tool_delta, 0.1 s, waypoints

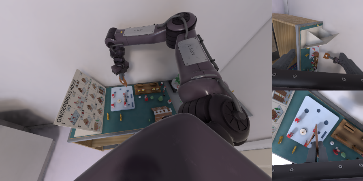R -101 472 486, 0 100 1, 71 -1 71, 4. L -474 350 -180, 4 50 87, -10 -86 50, 110. Base. Head -38 52. Camera 715, 0 79 61, 100 0 0

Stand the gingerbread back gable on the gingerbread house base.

R505472496500500517496 L499501500500499501500 B500500500 E501500
